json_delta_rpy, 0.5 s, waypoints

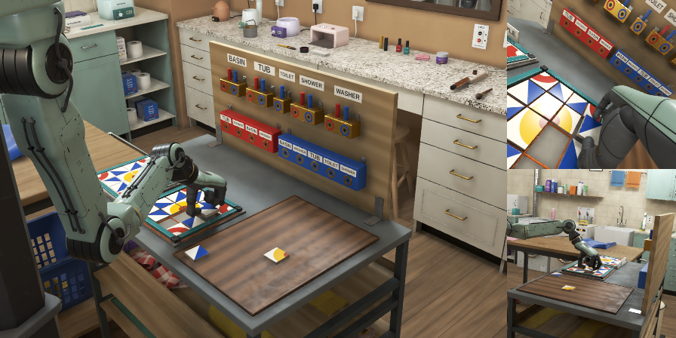R 628 55 32, 3 3 -100, 94 -33 2, 25, tips 22 26 129, 23 86 131, 8 54 76, -13 51 67. Base. Camera -563 -786 893, 78 44 -45, 48 -88 -4

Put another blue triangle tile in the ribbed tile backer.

{"arm": {"position": {"x": 1.3, "y": 1.0, "z": -5.1}, "rotation": {"roll": 0.3, "pitch": -0.3, "yaw": 0.0}, "grip": 0.09, "thumb": {"thumb_x": 0.3, "thumb_y": 8.9, "thumb_z": -3.0}, "index": {"index_x": 1.5, "index_y": -8.6, "index_z": -3.1}, "middle": {"middle_x": 0.0, "middle_y": -0.8, "middle_z": 0.5}, "ring": {"ring_x": 0.0, "ring_y": 0.0, "ring_z": -0.1}}}
